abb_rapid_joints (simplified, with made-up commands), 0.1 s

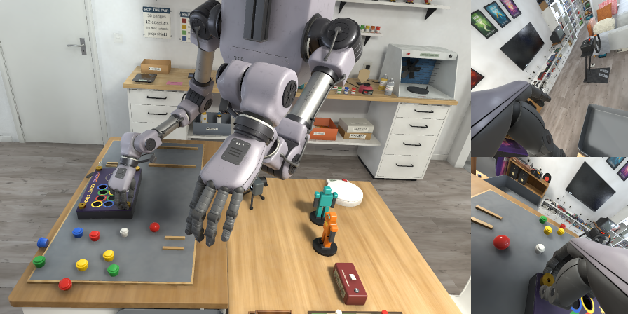R joints -21 18 100 33 -45 -25, 340 -332 950, -1 1 -100, 94 35 -1, 17, tips 15 31 124, 22 63 125, 5 63 125, -12 43 56, -28 40 51. L joints 40 -3 105 -3 -108 -1, 589 256 1362, 0 0 -100, -100 0 0, 96, tips 15 12 123, 26 -105 124, 5 -106 125, -16 -106 122, -40 -102 103. Torso joints 747. Base. Camera 959 523 1723, -73 -48 -48, -58 81 7
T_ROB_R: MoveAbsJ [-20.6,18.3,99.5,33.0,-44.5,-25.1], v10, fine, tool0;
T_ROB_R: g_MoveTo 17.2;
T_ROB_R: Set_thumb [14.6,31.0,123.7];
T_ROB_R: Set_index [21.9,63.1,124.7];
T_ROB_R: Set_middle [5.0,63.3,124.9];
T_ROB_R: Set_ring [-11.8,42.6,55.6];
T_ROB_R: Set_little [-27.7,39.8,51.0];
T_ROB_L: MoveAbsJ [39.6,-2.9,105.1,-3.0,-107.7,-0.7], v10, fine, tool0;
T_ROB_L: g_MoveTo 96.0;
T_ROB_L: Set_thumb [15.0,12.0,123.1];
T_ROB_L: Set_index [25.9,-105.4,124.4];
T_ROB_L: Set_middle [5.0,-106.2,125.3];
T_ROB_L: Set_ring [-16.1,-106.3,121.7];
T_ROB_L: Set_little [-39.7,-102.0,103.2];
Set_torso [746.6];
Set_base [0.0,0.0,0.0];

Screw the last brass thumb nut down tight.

T_ROB_R: MoveAbsJ [-22.2,9.0,98.1,1.8,-39.4,10.5], v1500, fine, tool0;
T_ROB_R: g_MoveTo 2.1;
T_ROB_R: Set_thumb [17.6,56.8,113.7];
T_ROB_R: Set_index [20.9,51.2,120.7];
T_ROB_R: Set_middle [5.0,49.4,119.0];
T_ROB_R: Set_ring [-11.6,42.4,55.9];
T_ROB_R: Set_little [-27.5,39.9,50.9];
T_ROB_L: MoveAbsJ [39.6,-3.0,105.1,-3.1,-107.6,-0.8], v10, fine, tool0;
Set_base [0.0,-0.1,0.0];
